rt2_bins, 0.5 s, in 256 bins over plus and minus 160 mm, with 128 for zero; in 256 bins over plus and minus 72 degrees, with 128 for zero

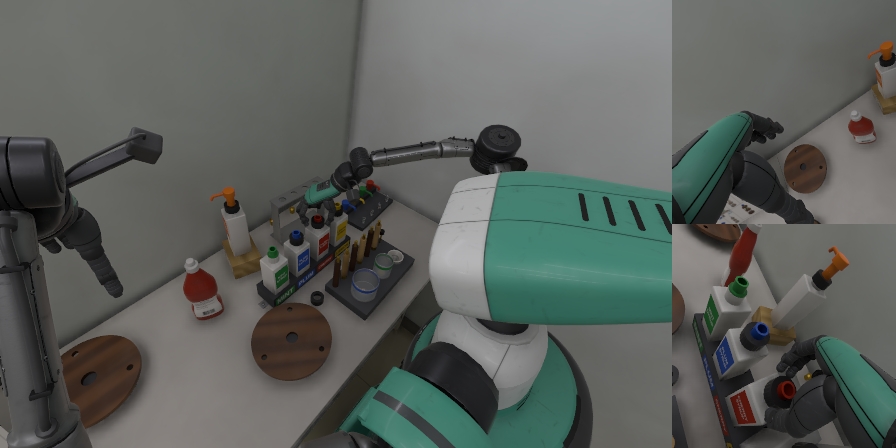R 542 -127 187, 0 -1 -100, 76 65 0, 46, tips 15 16 124, 24 77 126, 6 77 126, -10 40 66, -21 39 60. L 481 352 472, 0 -1 -100, -100 0 0, 96, tips 15 12 123, 21 -106 124, 4 -106 125, -13 -107 122, -28 -104 102. Base. Camera 97 348 800, 45 -57 -69, -74 -67 7

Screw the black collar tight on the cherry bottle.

0 128 128 128 128 128 192 132 128 128 128 128 128 128 128 128 128 128 128 128 128 128 128 128 128 128 128 128 128 0 128 128 128 128 128 128 128 128 128 128 128 128 128 128 128 128 128 128
